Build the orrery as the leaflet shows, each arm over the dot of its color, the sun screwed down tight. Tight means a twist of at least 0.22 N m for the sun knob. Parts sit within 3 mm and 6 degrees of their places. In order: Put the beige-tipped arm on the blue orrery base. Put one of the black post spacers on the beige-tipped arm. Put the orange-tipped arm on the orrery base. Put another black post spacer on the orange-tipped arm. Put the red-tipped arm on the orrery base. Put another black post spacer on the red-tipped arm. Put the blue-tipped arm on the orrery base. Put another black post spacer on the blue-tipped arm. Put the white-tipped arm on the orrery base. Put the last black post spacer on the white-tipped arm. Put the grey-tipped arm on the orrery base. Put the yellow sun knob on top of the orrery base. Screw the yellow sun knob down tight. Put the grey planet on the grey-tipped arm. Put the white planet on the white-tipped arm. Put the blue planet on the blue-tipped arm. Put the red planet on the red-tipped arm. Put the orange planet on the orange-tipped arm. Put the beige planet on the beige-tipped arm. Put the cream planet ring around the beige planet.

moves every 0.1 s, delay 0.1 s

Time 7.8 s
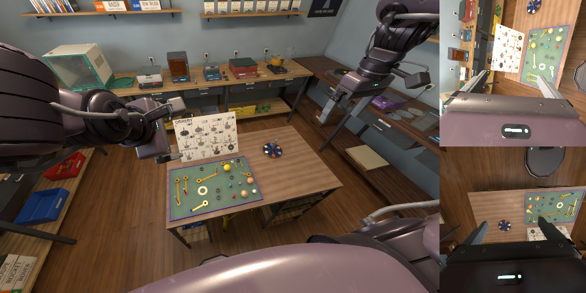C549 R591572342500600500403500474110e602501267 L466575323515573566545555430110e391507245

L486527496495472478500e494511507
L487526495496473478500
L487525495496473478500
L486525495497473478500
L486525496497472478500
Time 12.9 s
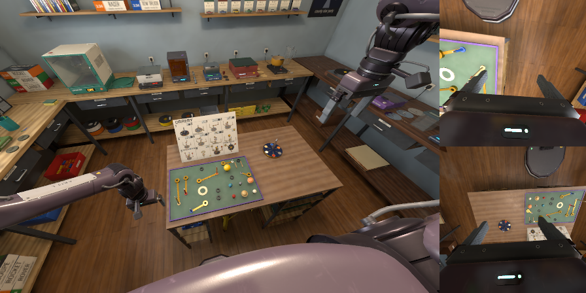C549 R592572342500600500403500474110e603501267 L417683312500600500403500474110e384570261

hold
L499499498
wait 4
R500501499501498500500
R501503500501496500500
R502506501501494500500e504505505
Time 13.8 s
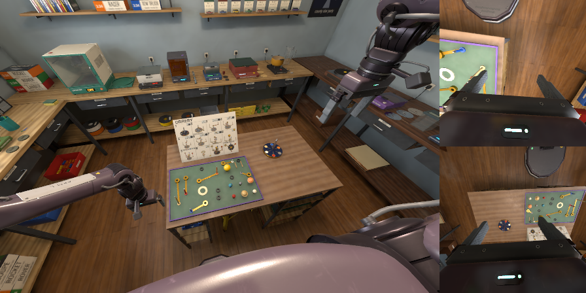C549 R592573342500600501404500471110e603502267 L417683312500600500403500474110e384570261

R503510502501491500500e507509506
R503513503502489500500e508512506
R503515505503486500500e510514505
R503517506504484500500e511516506
R503520507504482500500e513519506
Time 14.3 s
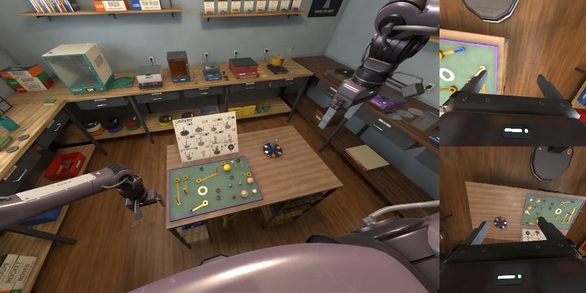C549 R594581345499600505414502450110e609509268 L417683312500600500403500474110e384570261

R502523508504480500500e513522507
R501525509505478499500e514525507
R499527510507476499500e514528506
R497528512508475498500e514530505
R495530512508474498500e513534506 L500499498
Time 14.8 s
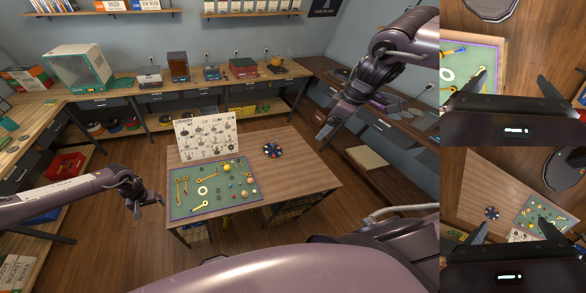C549 R594594351497599513439509421110e618524270 L416683312500600500403500474110e384570261

R493531512509473497500e512537505
R490531513510473496500e510539504
R487530513511473495500e508542504
R485529513512473495500e506544502
R482528513513473494500e503545501 Le502500502
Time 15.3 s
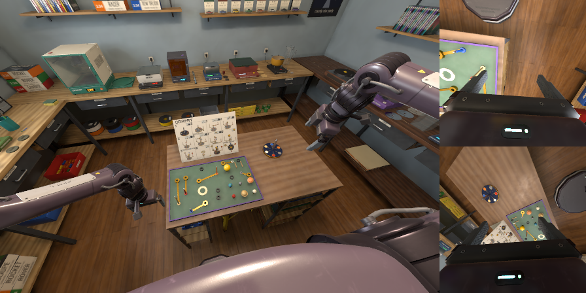C549 R589612360493596528487527405110e623548272 L417683312500600500403500474110e384570261

R480527512513473492500e500546500 Le501501501
R479525510513474490500e497548499
R477523509513476490500e493550498
R476520509513478489500e489550498
R475518508513479487500e484551497
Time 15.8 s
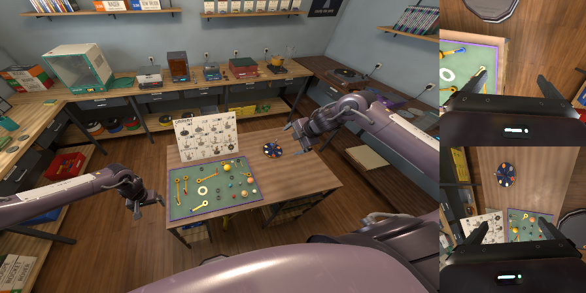C549 R578626367490588546538546420110e621574271 L417683312500600500403500474110e383570261

R475515507512480486500e480551497
R475513505511482486500e476549496
R475511502509484485500e473547496
R476509500507485484500e469544495
R477508498506486484500e466541494
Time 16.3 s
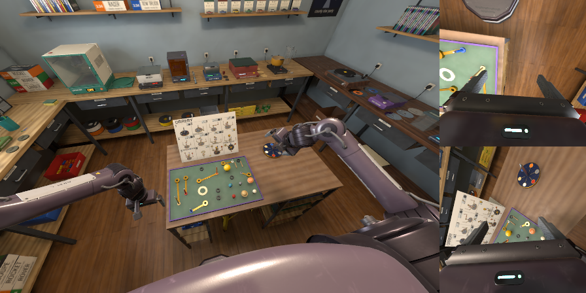C549 R563635371495580560577542452110e607601268 L417683312500600500403500474110e384570261

R481508496504488484500e465537493
R491510498501493486500e465533493
R508516504498499490500e466526494
R523526506494504492500e470521493
R529534502491506494500e472517493
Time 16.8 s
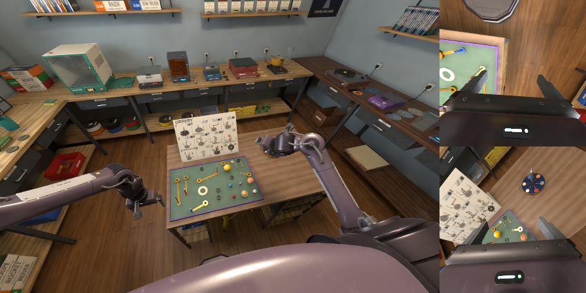C549 R562642372506580560589523460110e589617264 L417683312500600500403500474110e384570261

R530537496489507496500e473515494
R530533490489510497500e474513495
R531521487489514499500e473512497
R530510483490517501500e473509500
R525505480490517503500e475507501
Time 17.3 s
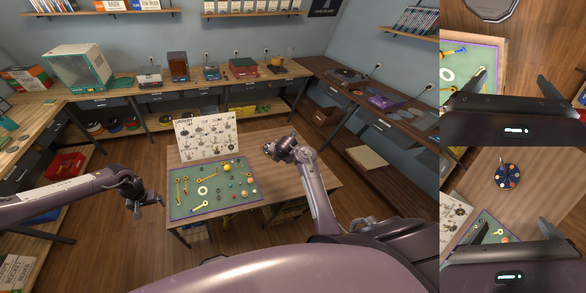C549 R578658368519590539580509440110e572625260 L417683312500600500403500474110e384570261

R519506477489516505500e477505502
R512508474489514507500e480503502
R507508473489512508500e482502502
R502508474490510508500e484501502
R498508477491508508500e486501502
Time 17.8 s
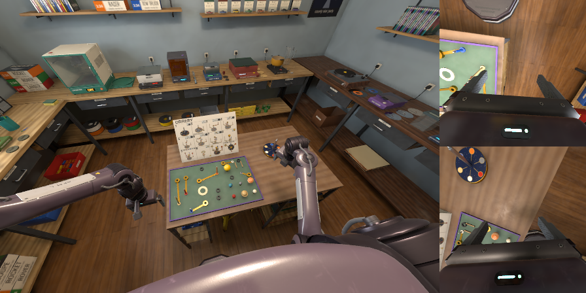C549 R585664353513598512559502419110e560627260 L417683312500600500403500474110e384570261

R496507479492506508500e489501502
R495506483494504507500e491500502
R495504487495503506500e493500502
R497502491497503504500
R498501494498501502500
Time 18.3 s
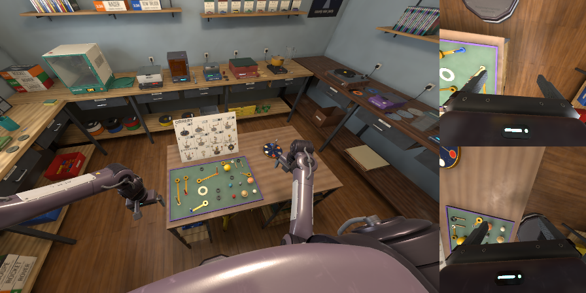C549 R582667345501600501552500415110e555628260 L417683312500600500403500474110e384570261

hold
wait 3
R501499499
R501499498
hold
hold
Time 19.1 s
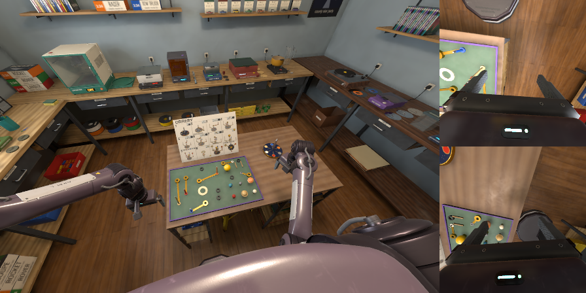C549 R582667345500600500552500415110e554628260 L417683312500600500403500474110e384570261

R500499499
B500499505
B501497516
B502493532
B503490546
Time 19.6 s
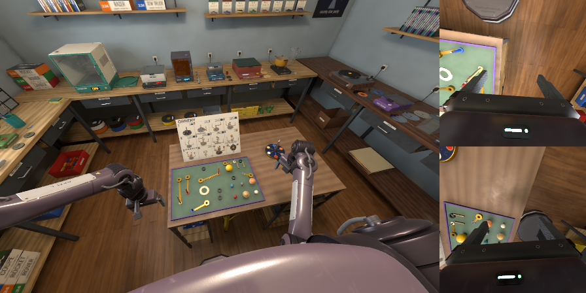C549 R582667345500600500552500415110e554628260 L417683312500600500403500474110e384570261

B504488557
B504487564
B504486568
B504486567
B504487563
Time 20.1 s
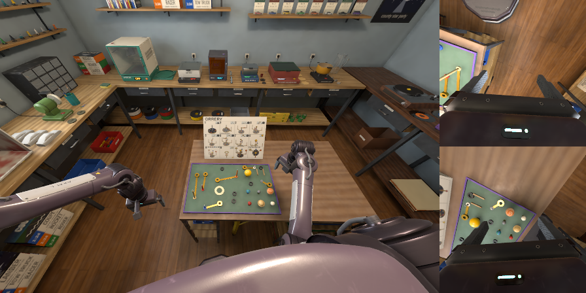C549 R582667345500600500552500415110e554628260 L417683312500600500403500474110e384570261

B504489554
B503492542
B502495527
B501497512
B500498509
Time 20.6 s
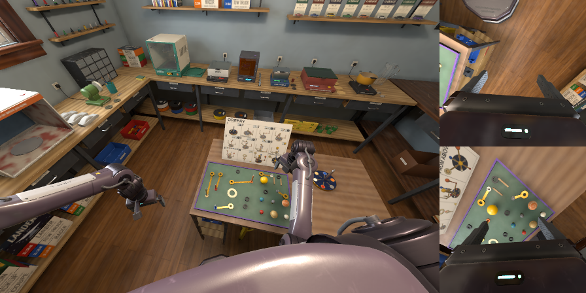C549 R582667345500600500552499415110e555628259 L417683312500600500403500474110e384570261

B499496520
B498492537
B498488551
B498486560
B499485566
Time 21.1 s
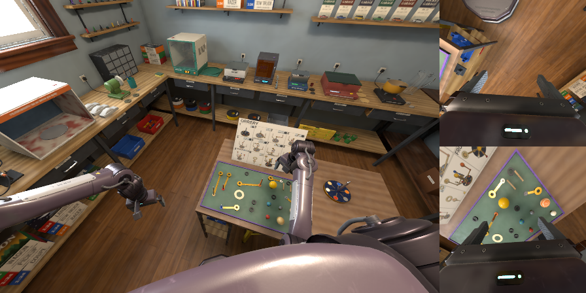C549 R582667345500600500552500415110e554628260 L417683312500600500403500474110e384570261

B499485568
B498486566
B498488560
B499490549
B499492535
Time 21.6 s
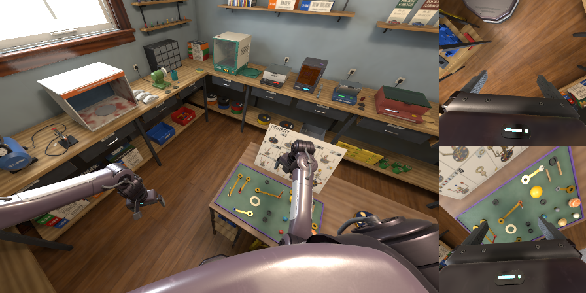C549 R582667345500600500552500415110e554628260 L417683312500600500403500474110e384570261

B499495520
B499498510
B498498513
B497495527
B495491544
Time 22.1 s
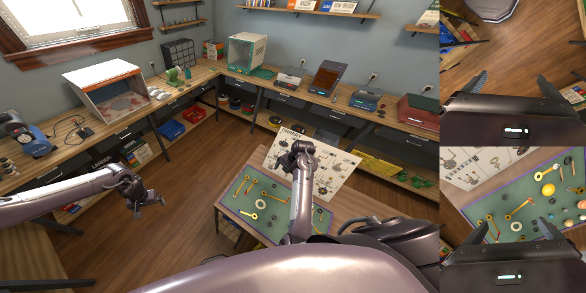C549 R582667344500600500552500415110e554628259 L417683312500600500403500474110e384570261

B493489556
B492488563
B492487567
B492487567
B493488563
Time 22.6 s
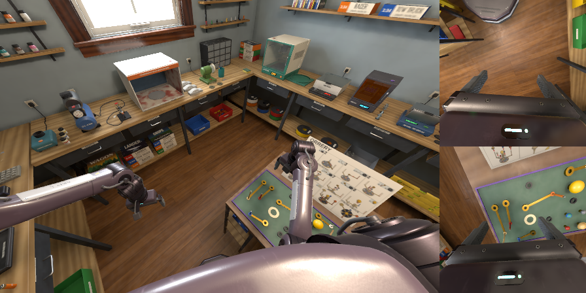C549 R582667345500600500552500415110e554628260 L417683312500600500403500474110e384570261

B494489554
B495492543
B497495528
B499498512
hold
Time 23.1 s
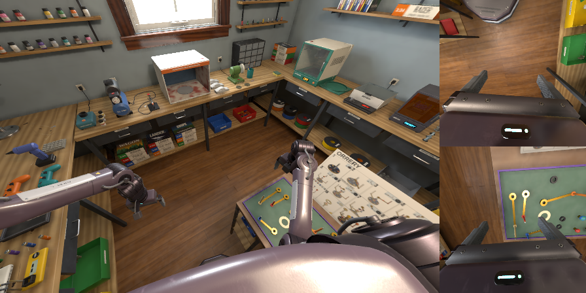C549 R582667345500600500552500415110e554628260 L417683312500600500403500474110e384570262

hold
R500509499500500500460 B500500501
R500519498500500500460
R500529498500500500460
R500537498
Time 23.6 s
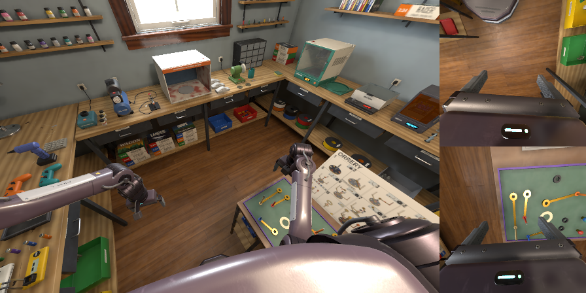C549 R582677345500600499552499415106e555628259 L417683312500600500403500474110e384570261

R500543498501500500500
R499544498501500500460
R499540498501500500460
R500535499501500500460
R501525499501500500466
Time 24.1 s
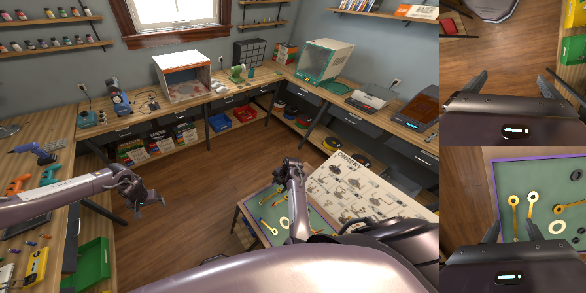C549 R582698344500600500552500415041e557628258 L417683312500600500403500474110e384570261

R500515499
R500508499
hold
R500499499
hold
hold
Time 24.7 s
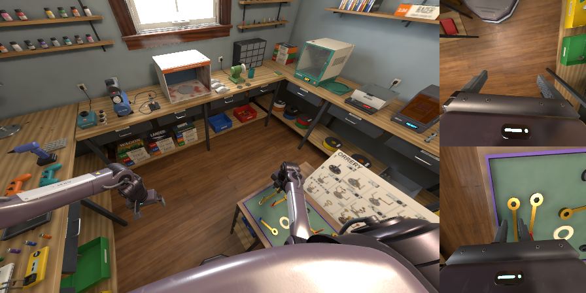C549 R582702344500600500552500415022e557628258 L417683312500600500403500474110e384570261

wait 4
R500509497500501500500
R501518495
R501519496500501500500
R501517498
R501513499
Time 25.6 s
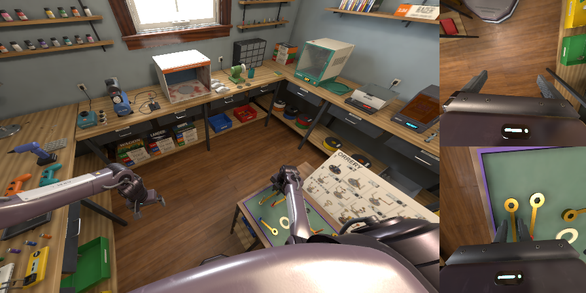C549 R582710343500600500551500414022e559628260 L417683312500600500403500474110e384570261

R500509499
R500504499500500500500
hold
R500500499500500500478
hold
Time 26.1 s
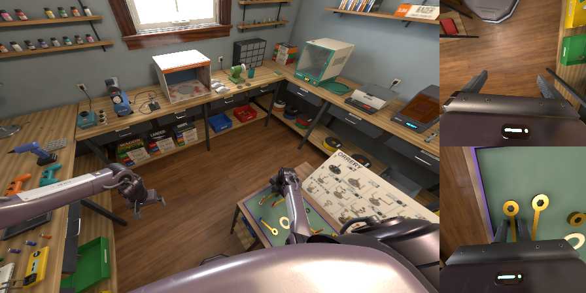C549 R582713343500600500551500414022e559627260 L417683312500600500403500474110e384570261

hold
hold
hold
hold
R500498499
R500489499
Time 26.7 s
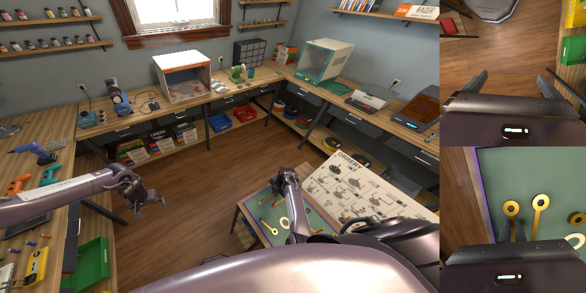C549 R582713343500600500551500414009e559628260 L417683312500600500403500474110e384570261

R501477499500501500500
R505466495500503500500
R511460490500506500500
R517458484500509500500
R521459479499510500500
